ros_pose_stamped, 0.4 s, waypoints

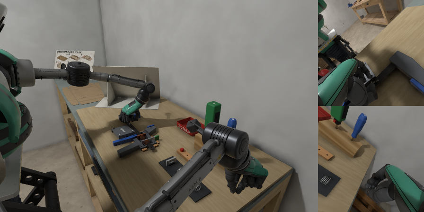R 546 -440 123, 0 1 -100, 100 0 0, 0, tips 15 41 124, 23 50 125, 6 50 125, -10 41 61, -21 40 54. L 516 163 41, 1 6 -100, 97 -24 0, 5, tips 18 -32 107, 18 -61 108, 6 -43 74, -10 -41 66, -21 -39 60. Base. Camera 188 -630 508, 50 77 -40, 84 -54 0
right_pose: {position: {x: 0.5461, y: -0.4395, z: 0.1228}, orientation: {x: -0.706, y: -0.708, z: -0.001, w: 0.003}}
right_gripper: {position: 0.0000}
right_thumb: {thumb_x: 0.0154, thumb_y: 0.0414, thumb_z: 0.1238}
right_index: {index_x: 0.0233, index_y: 0.0504, index_z: 0.1250}
right_middle: {middle_x: 0.0062, middle_y: 0.0497, middle_z: 0.1245}
right_ring: {ring_x: -0.0096, ring_y: 0.0410, ring_z: 0.0605}
right_little: {little_x: -0.0212, little_y: 0.0400, little_z: 0.0543}
left_pose: {position: {x: 0.5162, y: 0.1629, z: 0.0410}, orientation: {x: -0.786, y: -0.618, z: -0.022, w: 0.020}}
left_gripper: {position: 0.0054}
left_thumb: {thumb_x: 0.0179, thumb_y: -0.0320, thumb_z: 0.1065}
left_index: {index_x: 0.0179, index_y: -0.0615, index_z: 0.1076}
left_middle: {middle_x: 0.0063, middle_y: -0.0434, middle_z: 0.0744}
left_ring: {ring_x: -0.0099, ring_y: -0.0406, ring_z: 0.0658}
left_little: {little_x: -0.0209, little_y: -0.0387, little_z: 0.0597}
base: {forward: 0.0000, left: 0.0000, turn_left: 0.000}

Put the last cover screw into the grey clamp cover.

right_pose: {position: {x: 0.5462, y: -0.4394, z: 0.1228}, orientation: {x: -0.706, y: -0.708, z: -0.001, w: 0.003}}
right_thumb: {thumb_x: 0.0152, thumb_y: 0.0439, thumb_z: 0.1236}
right_index: {index_x: 0.0235, index_y: 0.0482, index_z: 0.1248}
right_middle: {middle_x: 0.0060, middle_y: 0.0488, middle_z: 0.1244}
right_ring: {ring_x: -0.0097, ring_y: 0.0411, ring_z: 0.0607}
right_little: {little_x: -0.0206, little_y: 0.0399, little_z: 0.0545}
left_pose: {position: {x: 0.5163, y: 0.1667, z: 0.0237}, orientation: {x: -0.786, y: -0.618, z: -0.026, w: 0.020}}
left_gripper: {position: 0.0057}
left_thumb: {thumb_x: 0.0172, thumb_y: -0.0317, thumb_z: 0.1059}
left_index: {index_x: 0.0174, index_y: -0.0615, index_z: 0.1076}
left_middle: {middle_x: 0.0063, middle_y: -0.0434, middle_z: 0.0745}
left_ring: {ring_x: -0.0099, ring_y: -0.0407, ring_z: 0.0657}
left_little: {little_x: -0.0207, little_y: -0.0387, little_z: 0.0598}
